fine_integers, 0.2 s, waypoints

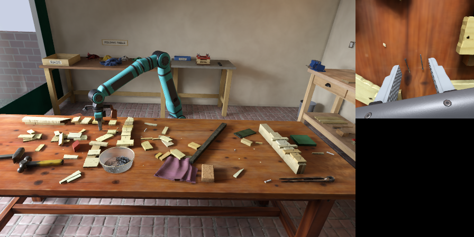R 514 -533 796, 0 1 -100, -96 -28 0, 47. Base. Camera 1886 -17 1543, -90 1 -44, 0 100 4
51409,-53339,79576,-25091,18815,27,4651,0,0,0

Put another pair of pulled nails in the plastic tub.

51488,-53412,78011,-25074,18868,60,4651,11,-38,-2
